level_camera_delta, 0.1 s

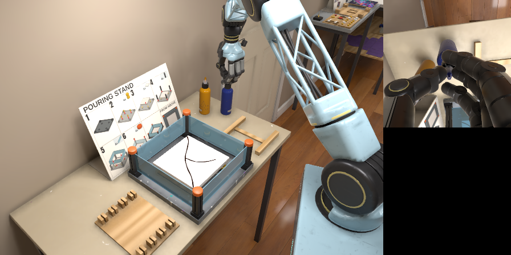R 160 712 1249, 0 100 0, 65 0 -76, 6, tips 0 -12 174, 30 0 174, 0 17 179, -30 1 174. Base. Camera 897, 0 62 78, 100 0 0

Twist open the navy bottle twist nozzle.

R500506500500497501494t500513494i500499500m500483494r500500500 B500500500
